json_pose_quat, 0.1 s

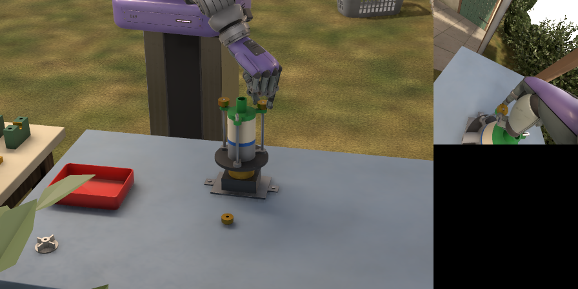R 535 442 1001, 1 -1 -100, 32 95 -1, 1, tips 16 32 121, 15 65 123, 7 31 74, -8 28 67, -17 30 58. Base. Camera 1735 777 1561, -83 -30 -47, -33 94 -2
{"arm": {"position": [0.535, 0.442, 1.001], "rotation": [0.005, 0.164, 0.986, -0.006], "gripper": 0.001, "thumb": [0.016, 0.032, 0.121], "index": [0.015, 0.065, 0.123], "middle": [0.007, 0.031, 0.074], "ring": [-0.008, 0.028, 0.067], "little": [-0.017, 0.030, 0.058]}, "base": [0.000, 0.000, 0.000]}

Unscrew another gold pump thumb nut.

{"arm": {"position": [0.536, 0.442, 1.002], "rotation": [-0.001, 0.021, 1.000, 0.000], "gripper": 0.000, "thumb": [0.016, 0.036, 0.120], "index": [0.016, 0.060, 0.122], "middle": [0.007, 0.031, 0.075], "ring": [-0.008, 0.028, 0.066], "little": [-0.016, 0.031, 0.058]}}
